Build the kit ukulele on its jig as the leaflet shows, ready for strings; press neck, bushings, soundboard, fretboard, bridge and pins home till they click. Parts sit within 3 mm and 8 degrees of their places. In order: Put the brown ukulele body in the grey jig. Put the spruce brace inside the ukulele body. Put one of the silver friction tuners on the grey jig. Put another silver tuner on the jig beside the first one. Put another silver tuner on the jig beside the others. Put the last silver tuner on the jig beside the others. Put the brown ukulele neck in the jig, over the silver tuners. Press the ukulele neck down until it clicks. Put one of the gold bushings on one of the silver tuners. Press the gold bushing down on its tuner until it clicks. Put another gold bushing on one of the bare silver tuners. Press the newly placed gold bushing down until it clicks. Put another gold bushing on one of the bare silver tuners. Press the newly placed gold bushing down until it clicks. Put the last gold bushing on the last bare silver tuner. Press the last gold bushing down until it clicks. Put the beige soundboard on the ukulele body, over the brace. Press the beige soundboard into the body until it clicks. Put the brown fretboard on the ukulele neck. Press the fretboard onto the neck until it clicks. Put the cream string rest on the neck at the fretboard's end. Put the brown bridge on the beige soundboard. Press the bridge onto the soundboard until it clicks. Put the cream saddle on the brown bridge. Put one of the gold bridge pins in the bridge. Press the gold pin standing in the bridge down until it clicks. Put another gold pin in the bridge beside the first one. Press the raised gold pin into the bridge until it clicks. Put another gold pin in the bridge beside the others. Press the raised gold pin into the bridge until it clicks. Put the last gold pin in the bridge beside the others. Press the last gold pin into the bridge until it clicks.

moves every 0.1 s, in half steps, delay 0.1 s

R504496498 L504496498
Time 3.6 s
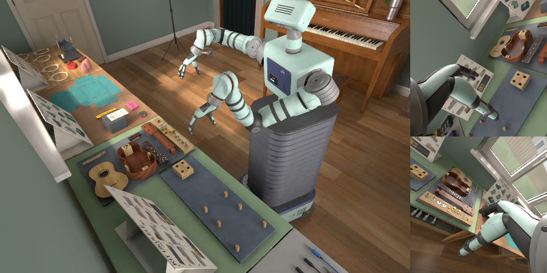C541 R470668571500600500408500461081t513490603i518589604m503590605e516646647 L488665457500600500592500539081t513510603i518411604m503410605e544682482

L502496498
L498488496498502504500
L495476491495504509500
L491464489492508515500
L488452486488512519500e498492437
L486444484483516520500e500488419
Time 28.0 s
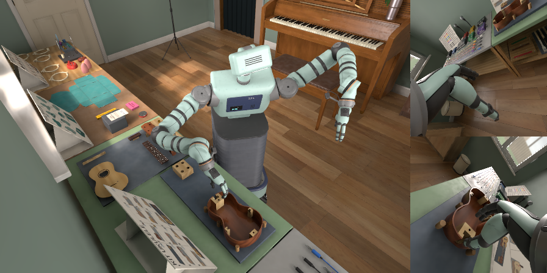C541 R500721420498600492564495423054t512506604i520572605m506573606e434700489 L637699477500600500526500596081t513510603i518411604m503410605e660647571

R498496502
hold
B500500499
B500497492
B499491479
B497484464
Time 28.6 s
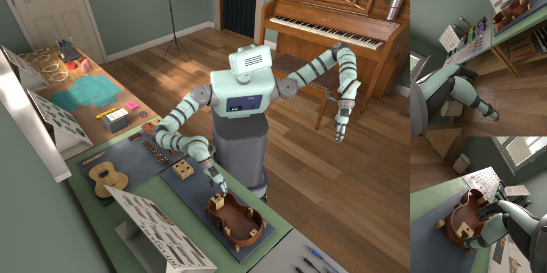C541 R499720421498600492563495423054t512506604i520572605m506573606e433699490 L635699476500600500527500596081t513510603i518411604m503410605e660647569

B496479451
B496475441
B495472434
B494470431
B494470431
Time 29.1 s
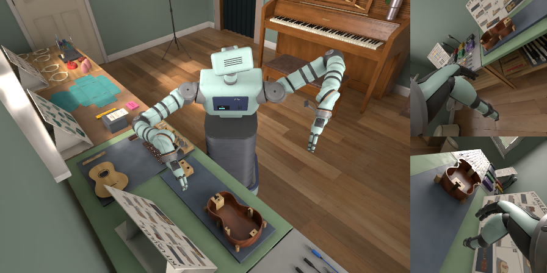C541 R455720433497600493547495412054t512506604i520572605m506573606e404699514 L599699461500600500545500589081t513510603i518411604m503410605e642647547

B495472435
B496475441
B497480452
B497485465
B498491479
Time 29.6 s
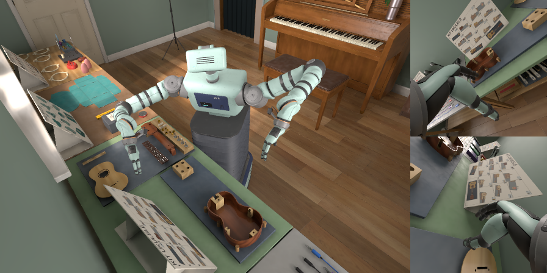C541 R406720459496600493525495403054t512506604i520572605m506573606e376699549 L553699452501600500565500576081t513510603i518411604m503410605e616647526

R506494501
hold
hold
hold
hold
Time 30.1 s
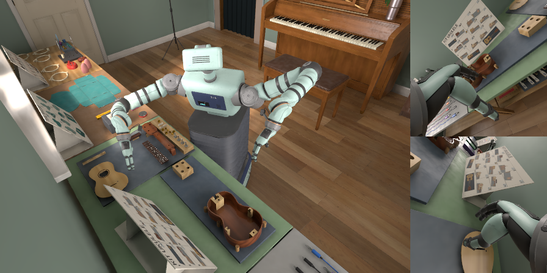C541 R400720463495600494522495403054t512506604i520572605m506573606e373699555 L547699451500600500568500574081t513510603i518411604m503410605e611647524

R480496516500496500500t500503500i500499500m500498500
R458496527500490502500t500508500i500493500m500493500
R437498541500486502500t500513500i500489500m500488500
R422498549502484502500t500512500i500488500m500488500
R415498554502482502500t500511500i500489500m500489500
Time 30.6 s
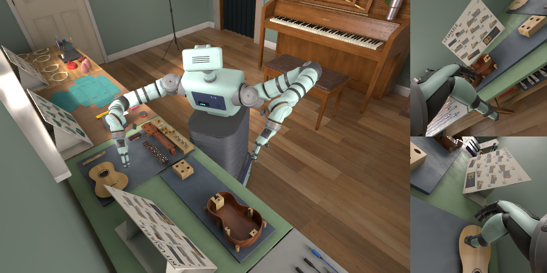C541 R392720468494600493528495404042t513512604i520566606m506567606e370699562 L547699451500600500568500574081t513510603i518411604m503410605e611647524

R413498556502482502500t501506499i500496499m500496499
R411498556502482502500t500499500i500498500m500497500
R411496554502480502500t500502500i500498500m500498500
R413496554502480502500t501510498i499493499m500493498
R413500556504482502500t500501500i500498500m500499500
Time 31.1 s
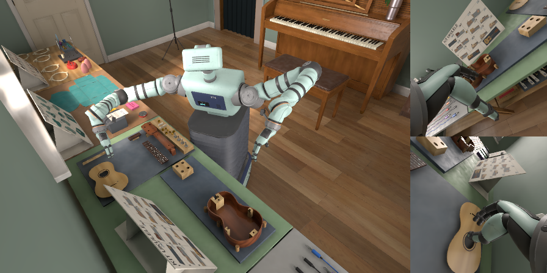C541 R367720483494600493545496411024t513520604i520557605m506557606e367696575 L547699452500600500568500574081t513510603i518411604m503410605e611647524

R415510554503482504500t500505499i500497499m500497499
R419522551502482504500t499497501i500503501m500502501
R428540546502484502500
R441552539502488502500
R458548529502490504500m500501500
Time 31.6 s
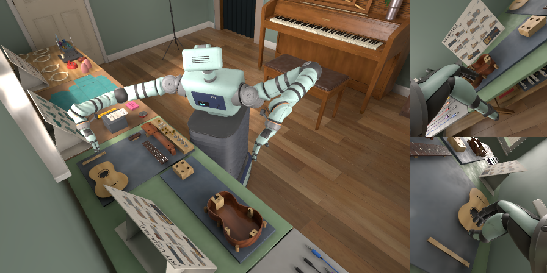C541 R344725497493599492560498420018t513525604i520555605m506554605e366697578 L547699452500600500568500574081t513510603i518411604m503410605e611647524

R474536519t500499500
R489518511502498502500
hold
hold
R502496500
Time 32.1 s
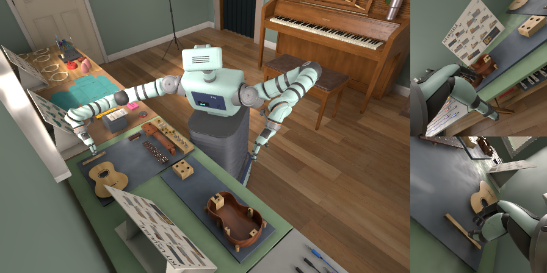C541 R337734501492599493564499423020t513523604i520556606m506555605e367700577 L547699452500600500568500574081t513510603i518411604m503410605e611647524

R500498500
R494512499502498500500
R488526499502496500500
R490530499
R496528500
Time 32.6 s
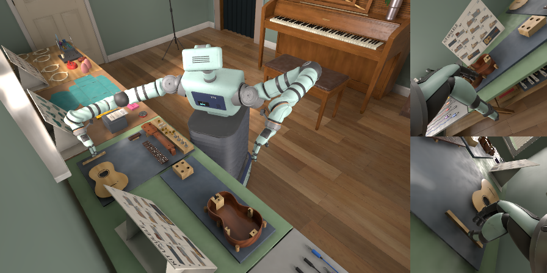C541 R335737501492600494565500424020t512523604i520556606m506555605e368701574 L547699452500600500568500574081t513510603i518411604m503410605e611647524

R500522502
R502516502
R504508502
hold
hold
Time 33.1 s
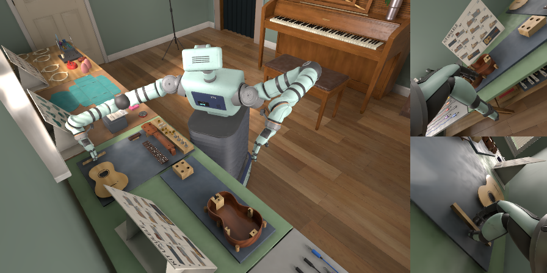C541 R334744500492600494565500424020t512523604i520556606m506555605e368704573 L547699452500600500568500574081t513510603i518411604m503410605e611647524

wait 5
Rt500505500i500494499m500495500
hold
Ri500494500m500495500
Rt500504500i500496500m500495500
Rt500504500i500496500m500495500
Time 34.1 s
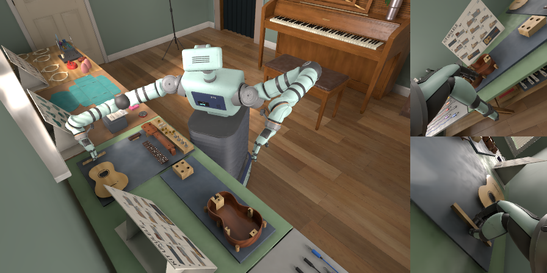C541 R334744500492600494565500424010t513528604i520550605m506550605e368704573 L547699452500600500568500574081t513510603i518411604m503410605e611647524

Rt500504500i500495500m500495500
Rt500499500i500495500
Rt500504499i500498499m499498499
Rt501513496i499496498m499495497
Rt502521491i498494496m499492495
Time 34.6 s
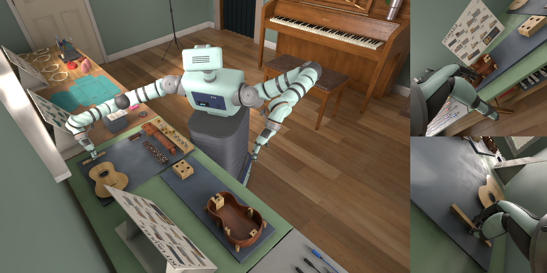C541 R335744500492600494565500424005t512528605i520546605m505546606e368704573 L547699452500600500568500574081t513510603i518411604m503410605e611647524

Rt503521491i498492496
Ri498490496m499490495
Rt502518493
hold
hold
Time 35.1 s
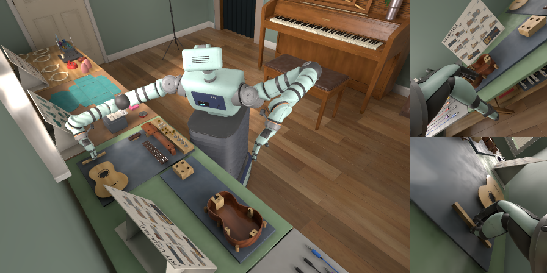C541 R335744500492600494565500424003t513531604i520547605m504546605e368704573 L547699452500600500568500574081t513510603i518411604m503410605e611647524

R506480503
R512460503
R526440505
R542428505
R562428505
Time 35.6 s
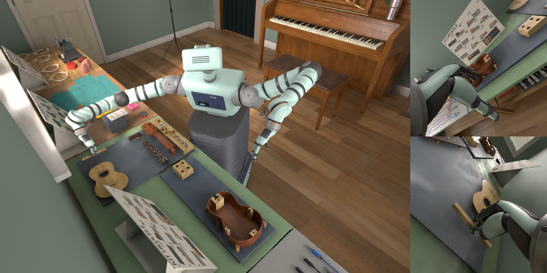C541 R338734501492599494565501424003t513531604i520547605m504546605e367701577 L547699452500600500568500574081t513510603i518411604m503410605e611647524

R580438506
R594456505
R600474506
R600488508
R596494508t501519492
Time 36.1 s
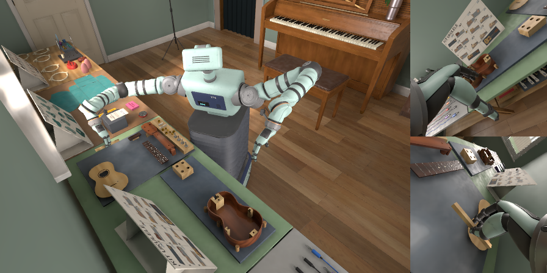C541 R362723502491599494565501424003t513531604i520546605m504546605e366694589 L547699452500600500568500574081t513510603i518411604m503410605e611647524

R576496505
R552498504
R528498503498498498500
R510498503
hold
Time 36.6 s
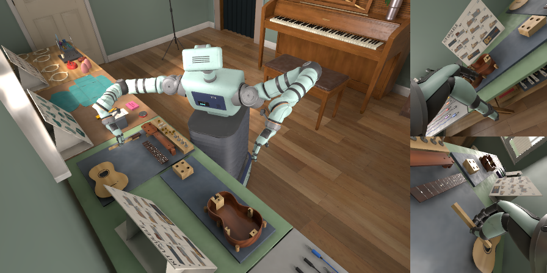C541 R377723503492599493565500424003t512531604i520546605m504546605e366692593 L547699452500600500568500574081t513510603i518411604m503410605e611647523

hold
hold
B502504507
B504510521
B507517535
B510524548
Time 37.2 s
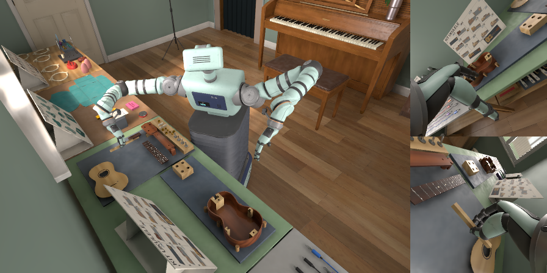C541 R380723498493599493568499427003t512531604i520546605m504546605e368692588 L552698452501600499565500576081t513510603i518411604m503410605e615647525

B512529558
B513532565
B513535570
B513535571
B513534568
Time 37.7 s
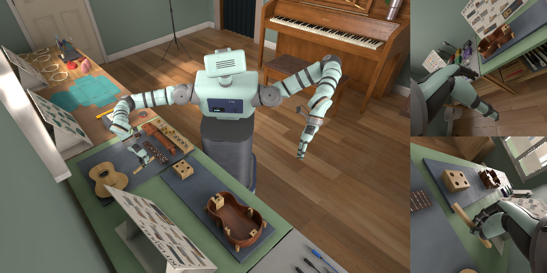C541 R419723460494599492583500444003t512531604i520546605m504546605e386692545 L597699453501600500547500588081t513510603i518411604m503410605e641647540

B512531563
B511527554
B509521542
B506514529
B503507515
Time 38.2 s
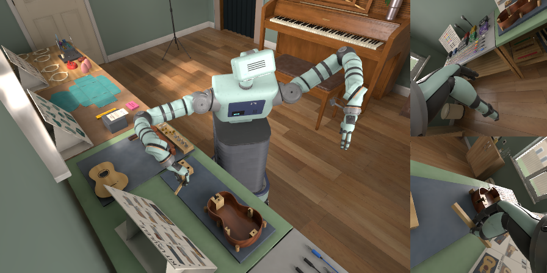C541 R465722432496599491593501463003t512531604i520546605m504546605e413692508 L640700465500600500526500597081t513510603i518411604m503410605e663647559

Rt501519492i498489495
hold
hold
hold
hold
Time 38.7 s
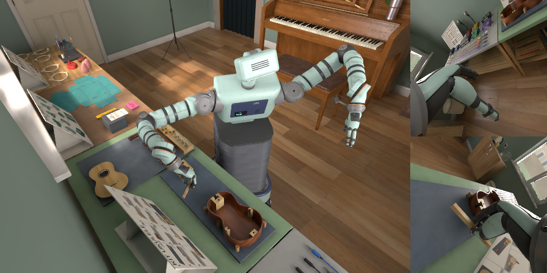C541 R469723430497599490594500466003t512531604i520546605m504546605e417692504 L643699468501600500523500597081t513510603i518411604m503410605e665647562

hold
hold
R515498490500506500500
R537496474498512500500
R557496461498516498500
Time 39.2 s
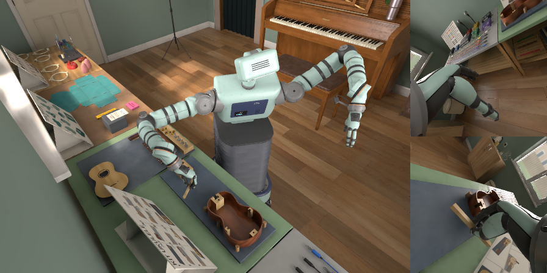C541 R471723429496599491593500464003t512531604i520546605m504546605e417693503 L643699467501600500524500597081t513510603i518411604m503410605e665647561

R569496450498520498500
R575496445498524498500
R579494443496526498500
R581494443496526498500
R581496443497524496500
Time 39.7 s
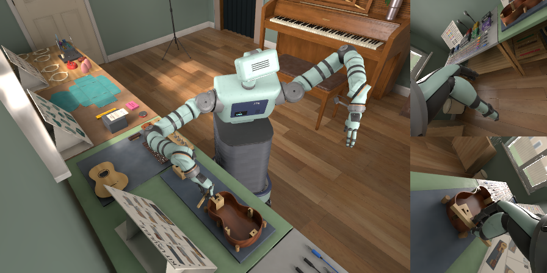C541 R489723415495599491584499446003t512531604i520546605m504546605e428698486 L643699467501600500524500597081t513510603i518411604m503410605e665647561

R579496443497524496500
R579496443496526498500
R575500447494524497500
R568506452494522497500
R553514464496516500500
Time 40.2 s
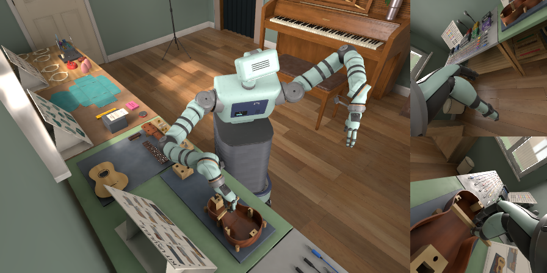C541 R511723399496599490570496428003t512531604i520546605m504546605e447700470 L644699467501600500524500597081t513510603i518411604m503410605e665647562

R533516478498510500500
R515510490498506498500
hold
hold
hold
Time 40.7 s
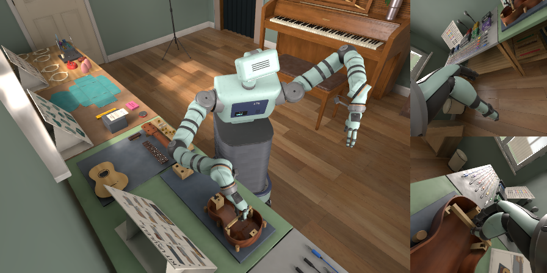C541 R520726393496599490563495422003t512531604i520545605m504546605e456702466 L644699467500600500524500597081t513510603i518411604m503410605e665647562

hold
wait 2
R498498500
hold
R500496502
Ri497489495
